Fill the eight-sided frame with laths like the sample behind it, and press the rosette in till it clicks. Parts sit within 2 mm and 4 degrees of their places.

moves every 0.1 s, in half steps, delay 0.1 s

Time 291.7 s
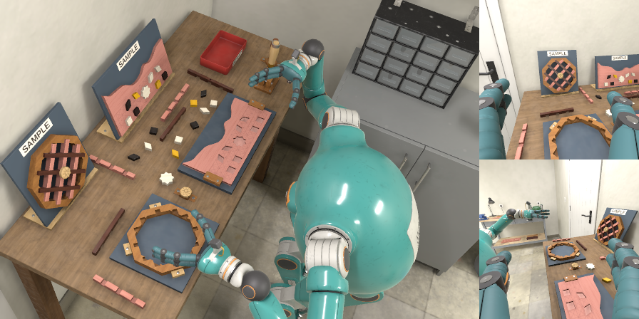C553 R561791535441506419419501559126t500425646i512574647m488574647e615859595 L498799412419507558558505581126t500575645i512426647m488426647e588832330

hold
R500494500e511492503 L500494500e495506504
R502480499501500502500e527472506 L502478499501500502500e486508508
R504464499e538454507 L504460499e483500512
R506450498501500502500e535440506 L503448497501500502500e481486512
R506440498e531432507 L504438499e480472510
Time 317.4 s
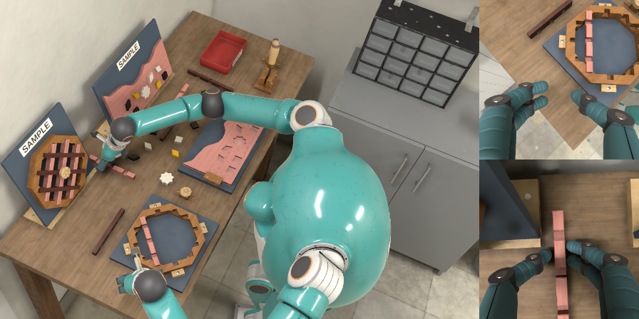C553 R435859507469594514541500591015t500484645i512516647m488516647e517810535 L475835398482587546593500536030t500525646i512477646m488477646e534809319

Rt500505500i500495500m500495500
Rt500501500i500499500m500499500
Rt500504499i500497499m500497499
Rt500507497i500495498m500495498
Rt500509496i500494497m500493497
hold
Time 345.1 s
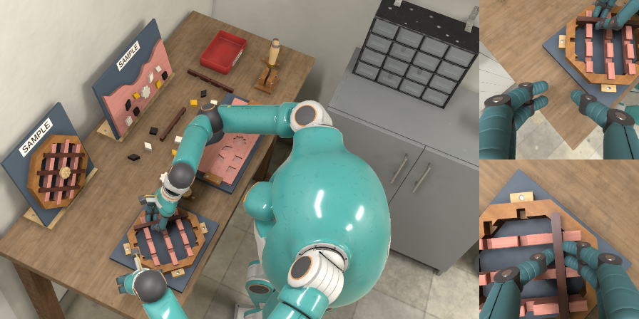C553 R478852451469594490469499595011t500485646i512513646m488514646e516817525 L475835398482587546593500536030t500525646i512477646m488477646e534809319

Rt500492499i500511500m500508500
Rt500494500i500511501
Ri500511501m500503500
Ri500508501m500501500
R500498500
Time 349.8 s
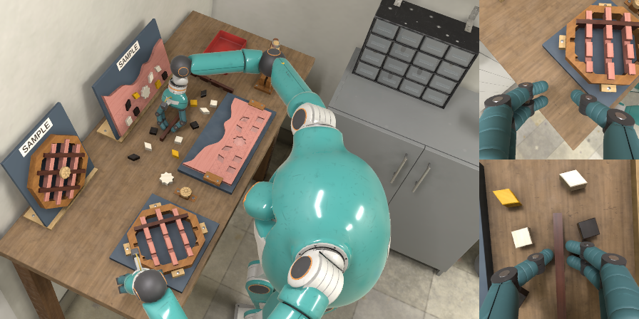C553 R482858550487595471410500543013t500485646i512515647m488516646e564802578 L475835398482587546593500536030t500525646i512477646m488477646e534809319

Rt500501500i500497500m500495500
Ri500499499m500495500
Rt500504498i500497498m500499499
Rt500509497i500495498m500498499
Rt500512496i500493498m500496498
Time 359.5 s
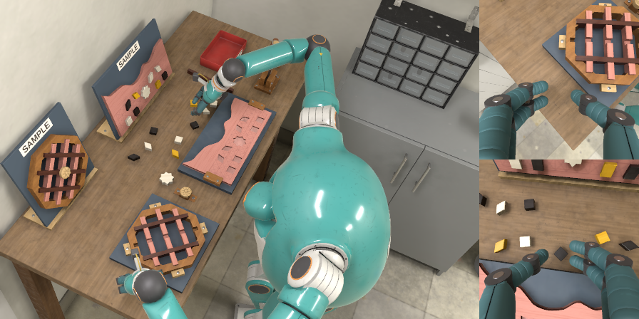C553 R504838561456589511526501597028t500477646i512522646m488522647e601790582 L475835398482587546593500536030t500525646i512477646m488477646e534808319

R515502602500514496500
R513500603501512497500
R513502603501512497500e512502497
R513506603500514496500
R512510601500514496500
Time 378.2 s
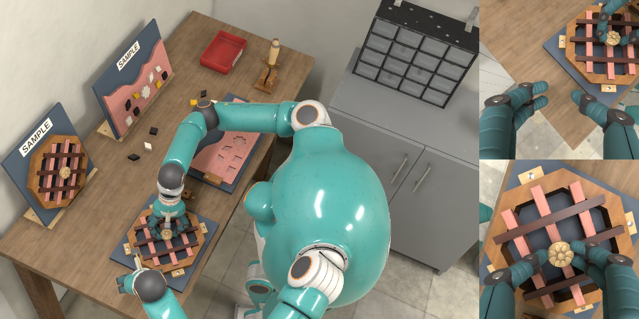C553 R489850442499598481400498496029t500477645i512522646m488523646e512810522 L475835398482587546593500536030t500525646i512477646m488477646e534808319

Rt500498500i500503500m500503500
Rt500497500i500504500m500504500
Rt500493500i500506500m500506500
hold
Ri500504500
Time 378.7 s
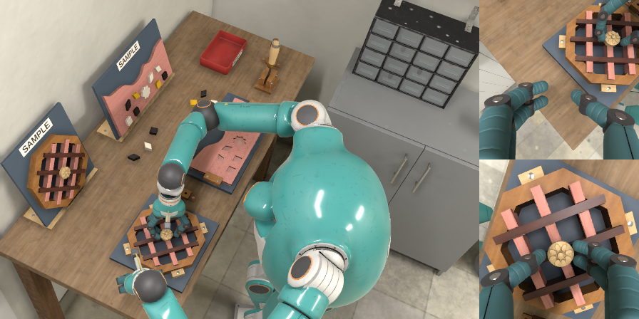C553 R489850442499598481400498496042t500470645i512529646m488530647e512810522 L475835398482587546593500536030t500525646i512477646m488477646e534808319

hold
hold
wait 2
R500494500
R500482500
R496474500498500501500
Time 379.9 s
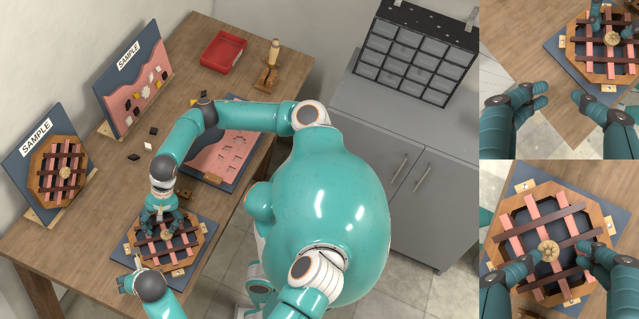C553 R482845442500597474400499496045t500468645i512531646m488531647e511808522 L475835398482587546593500536030t500525646i512477646m488477646e534808319

R488516500494498499500
R494516499
R497516499
R500520500
R500522500
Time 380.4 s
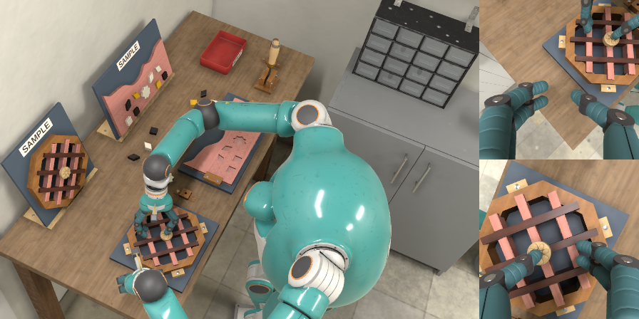C553 R481848441502596471400500495045t500468644i512531646m488531647e512810522 L475835398482587546593500536030t500525646i512477646m488477646e534808319

R500520500
Rt500499502
R498518501502502503500
hold
hold
R500488500t500489502i500509500m500509500
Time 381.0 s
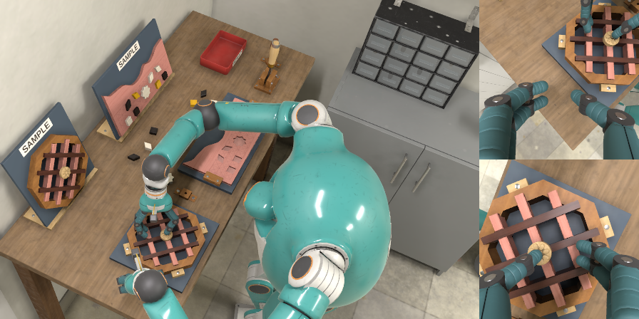C553 R481848441502596472400501495045t500469645i512531646m488531647e512810522 L475835398482587546593500536030t500525646i512477646m488477646e534809319

R501454502t500477501i500518500m500517500
R504420507495500503500t500473499i500521500m500520500e493458516
R514408519489500502500t500486499
R525412532479500501500t500497500
R529426538476500499500t500502500m500503500
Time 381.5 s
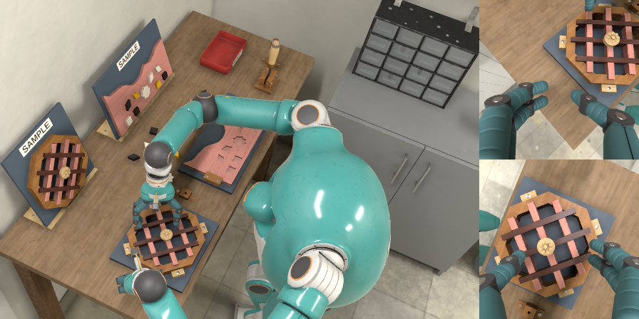C553 R483831444501594467400499495091t500444646i512552647m488551647e512802529 L475835398482587546593500536030t500525646i512477646m488477646e534808319

R524446534478500499500
R518464524486500500500
R509482511
hold
R500502500500500500500
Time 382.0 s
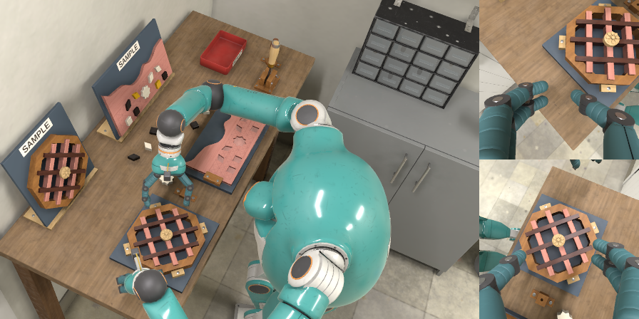C553 R488819450501589454400498496090t500446646i512553647m488553647e516802537 L475835398482587546593500536030t500525646i512477646m488477646e534808319

hold
hold
hold
hold
hold
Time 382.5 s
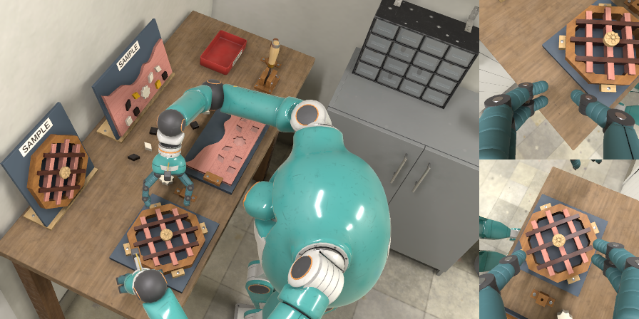C553 R488820450500589454400498496090t500446646i512553647m488553647e516803537 L475835398482587546593500536030t500525646i512477646m488477646e534808319

hold
hold
hold
hold
hold
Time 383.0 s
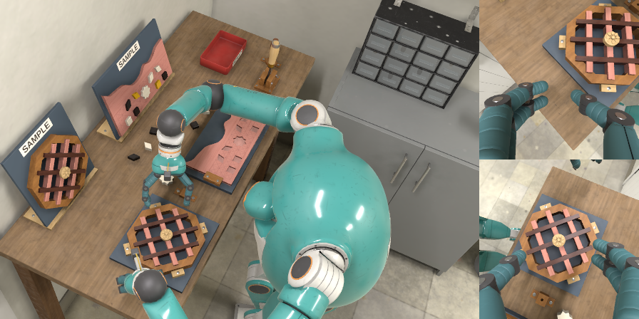C553 R488820450500589454400498496090t500446646i512553647m488553647e516803537 L475835398482587546593500536030t500525646i512477646m488477646e534808319

done
